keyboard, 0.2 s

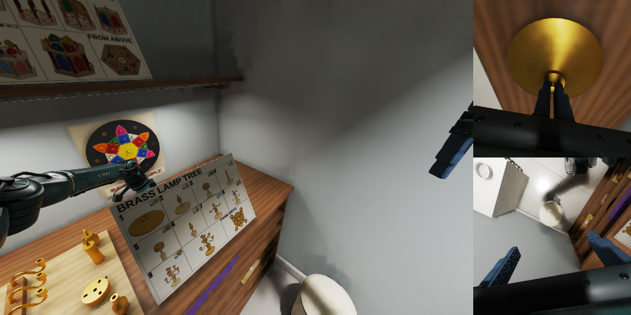R 406 149 222, 0 100 -1, -100 0 2, 110. L -350 511 507, 22 96 16, -60 0 80, 7. Base. Head 1 29. Camera 565, 0 49 87, 100 0 0

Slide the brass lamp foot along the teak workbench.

L> a2 s4 x7
